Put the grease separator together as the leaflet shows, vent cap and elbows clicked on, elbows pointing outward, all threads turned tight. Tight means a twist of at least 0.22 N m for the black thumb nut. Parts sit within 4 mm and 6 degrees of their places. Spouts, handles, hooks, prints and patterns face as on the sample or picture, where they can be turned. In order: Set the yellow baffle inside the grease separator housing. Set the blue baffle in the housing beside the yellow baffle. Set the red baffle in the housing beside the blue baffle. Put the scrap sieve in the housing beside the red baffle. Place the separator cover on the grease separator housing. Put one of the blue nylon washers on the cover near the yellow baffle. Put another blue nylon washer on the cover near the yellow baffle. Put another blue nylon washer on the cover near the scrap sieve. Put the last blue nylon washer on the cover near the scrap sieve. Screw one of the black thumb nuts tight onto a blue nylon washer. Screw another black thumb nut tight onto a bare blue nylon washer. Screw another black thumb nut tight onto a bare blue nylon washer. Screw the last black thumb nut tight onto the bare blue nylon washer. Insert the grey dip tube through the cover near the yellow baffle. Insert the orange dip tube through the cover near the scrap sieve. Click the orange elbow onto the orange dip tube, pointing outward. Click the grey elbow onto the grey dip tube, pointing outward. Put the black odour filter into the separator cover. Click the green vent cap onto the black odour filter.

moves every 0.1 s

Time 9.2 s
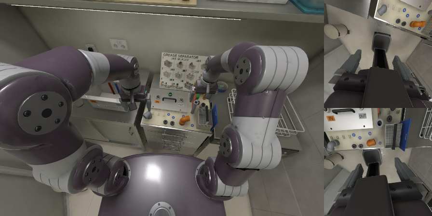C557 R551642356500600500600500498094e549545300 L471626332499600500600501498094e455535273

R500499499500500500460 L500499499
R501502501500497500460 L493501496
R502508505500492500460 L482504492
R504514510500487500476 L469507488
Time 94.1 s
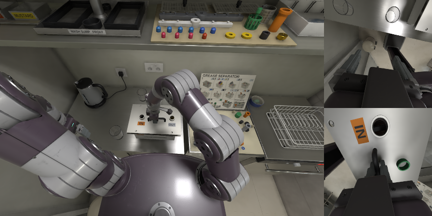C557 R489684347501600500504500600016e513571313 L401644305501600500600499498094e441538274

hold
R502502499
R502507499
R501509499
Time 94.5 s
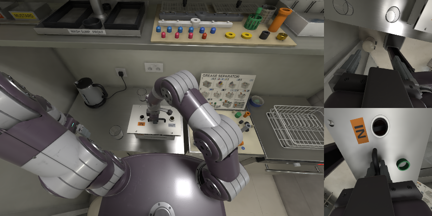C557 R489686347501600500504500600016e512572314 L401644305500600500600500498094e441538274

R501507499
hold
hold
hold
R501498499
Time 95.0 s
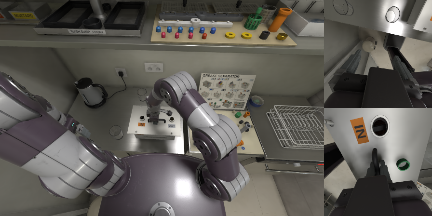C557 R489688347501600500504500600016e512574314 L401644305500600500600500498094e441538274

R501500499500500500518
hold
hold
hold
hold
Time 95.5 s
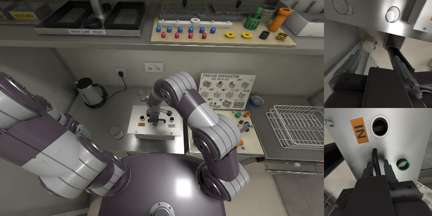C556 R488688348501600500504500600034e511574314 L401644305501600500600499498094e441538274

hold
R501488499
R501477499500500500503
R501469499500500500503
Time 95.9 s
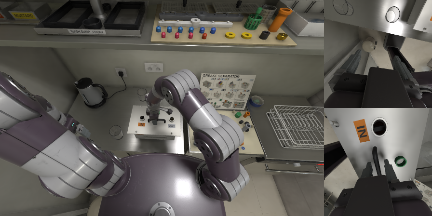C557 R489682347501600500504500600037e513571313 L401644305501600500600499498094e441538274

R503467498
R513468497
R526472495
R540483493500499500500
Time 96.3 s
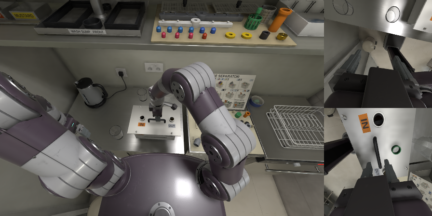C556 R496670347500600501504499600037e519562308 L401644305501600500600499498094e442538275

R550495490500498500500
R555504489499498500500e525489501 Le500501500
R556508489499498499500
R555510490
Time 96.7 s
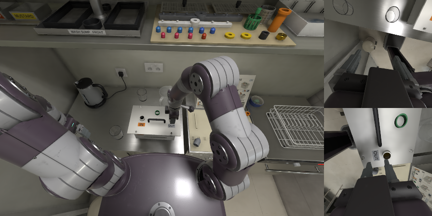C556 R517672343500600500501500600037e529557307 L401644305501600500600499498094e441539275

R555511489500498499500
R555511489
R555510489
R555510489500498499500
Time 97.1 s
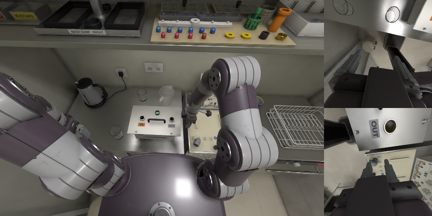C556 R540676339500600500499500600037e541556309 L401644305501600500600499498094e441539274

R555510489
R555511489500498499500
R555511489
R555511489500498499500
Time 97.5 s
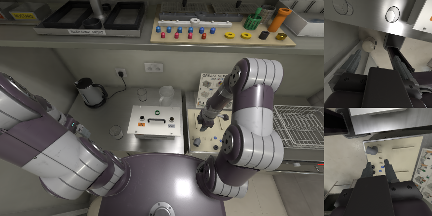C556 R559680335500600500497500600037e556559310 L401644305501600500600499498094e441539274

R555511489
R555510490500498499500
R555510490
R554511490500498499500
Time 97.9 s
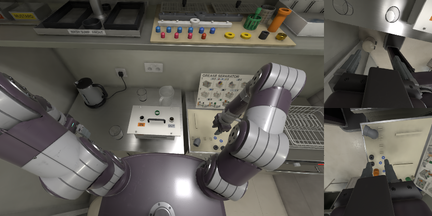C556 R585685331499600500494500600037e571563309 L401644305501600500600499498094e441539274

R554511489
R555511489500498499500
R555511490
R555511490500498499500
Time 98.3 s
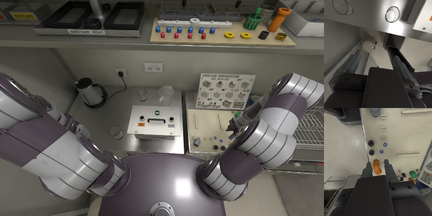C556 R607690327499600500491500600037e586569306 L401644305501600500600499498094e441539274

R555511490
R555511489500498499500
R554511489
R553514490500499499500
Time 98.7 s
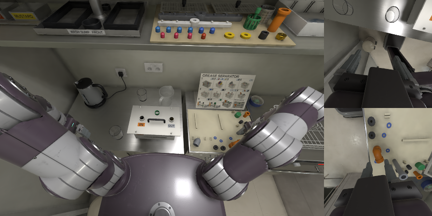C556 R630695323499600500489500599037e599577302 L401644305500600500600500498094e441539275

R551518491500498499500
R544527492
R534535493501499498500
R519536496
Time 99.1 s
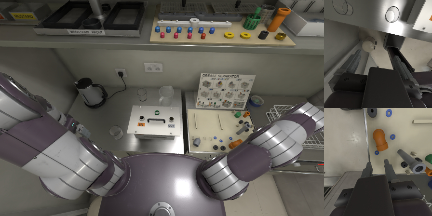C556 R646707320499600500487500599037e610591299 L401644305500600500600500498094e440539275

R506530498
R500517499500500499500
hold
hold
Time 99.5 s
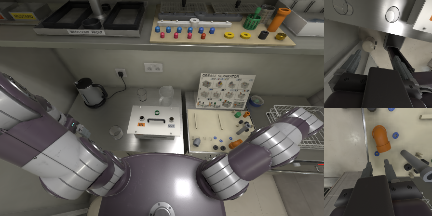C556 R647713320499600500487500599037e612599300 L401644305500600500600500498094e440539274

hold
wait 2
R499500500
hold
hold
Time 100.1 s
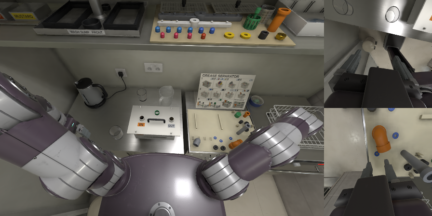C556 R647713320500600500487500599037e612599300 L401644305500600500600500498094e440539275

hold
hold
hold
R499499500
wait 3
R499508497
R499520495500500499500
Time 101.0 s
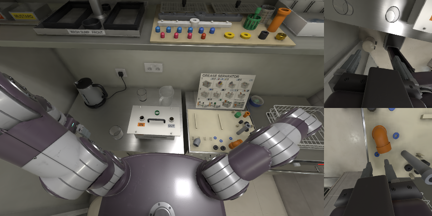C556 R647716320500600500487500599037e612600300 L401644305500600500600500498094e441539275

R499531496
R499535498
R499533499
R499527500
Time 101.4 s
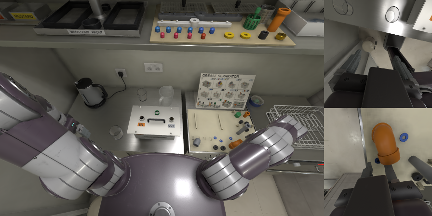C556 R646728319500600500487500599037e614613300 L401644305500600500600500498094e440539274

R499521500
R498516499
R499509499
hold
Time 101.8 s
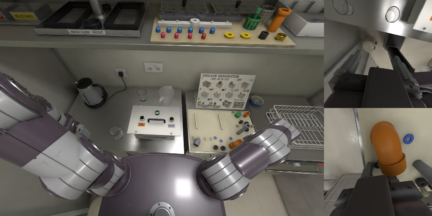C556 R647735319500600500487500599037e614619301 L401644305500600500600500498094e441539275

hold
hold
hold
hold
R500501499500500500463
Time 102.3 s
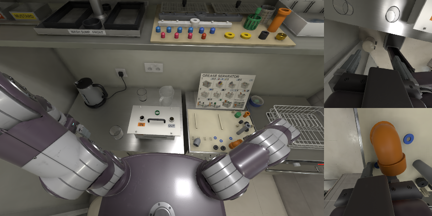C556 R647735319500600500487500599037e614619301 L401644305500600500600500498094e441539275

R500500499
hold
R499499499
hold
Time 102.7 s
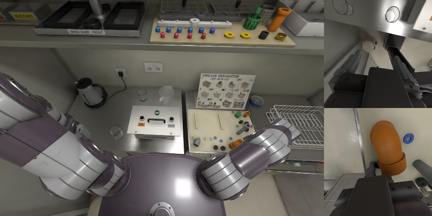C556 R647735319500600500487500599020e614619300 L401644305500600500600500498094e441539274

hold
hold
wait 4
R500486500
R500471500
